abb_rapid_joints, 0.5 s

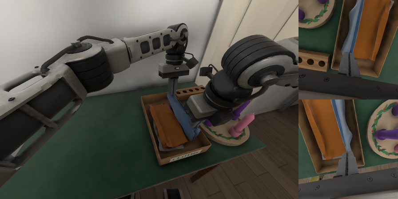R joints 113 51 -96 139 -82 84 72, 313 -145 846, 18 5 -98, 26 -97 0, 3. L joints 97 -14 -87 39 -76 100 -110, 478 -101 845, -18 -5 -98, -26 97 -1, 2. Torso joints 228. Base. Head 0 41. Camera 124 0 1108, 75 0 -66, 0 -100 0
T_ROB_R: MoveAbsJ [112.9,50.9,-96.0,138.6,-82.0,83.9,72.2], vmax, fine, tool0;
T_ROB_R: g_MoveTo 2.8;
T_ROB_L: MoveAbsJ [97.2,-14.2,-87.1,39.5,-75.9,99.6,-109.7], vmax, fine, tool0;
T_ROB_L: g_MoveTo 2.1;
Set_torso [227.6];
Set_base [0.0,0.0,0.0];
Set_head [0.0,41.3];

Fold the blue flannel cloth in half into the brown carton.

T_ROB_R: MoveAbsJ [110.6,40.3,-99.3,139.0,-87.2,79.7,83.1], vmax, fine, tool0;
T_ROB_R: g_MoveTo 3.3;
T_ROB_L: MoveAbsJ [95.4,-2.1,-90.5,58.0,-74.4,94.6,-104.2], vmax, fine, tool0;
T_ROB_L: g_MoveTo 1.6;
Set_head [-0.1,41.3];
